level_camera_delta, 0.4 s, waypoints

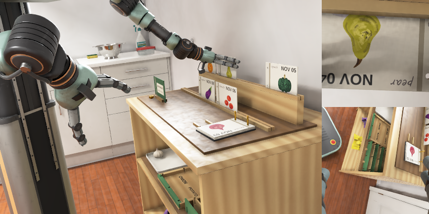R -148 180 620, 22 70 68, 62 -64 45, 126, tips 0 -75 146, 12 74 147, -12 74 147. L 289 215 1373, 87 38 30, -33 0 95, 126, tips 0 92 134, 12 -91 135, -12 -91 135. Base. Camera 390, -3 28 96, 100 10 0

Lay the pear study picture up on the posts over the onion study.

R500500500500500500500 L510500503t500501499i500498499m500499499 B500500500
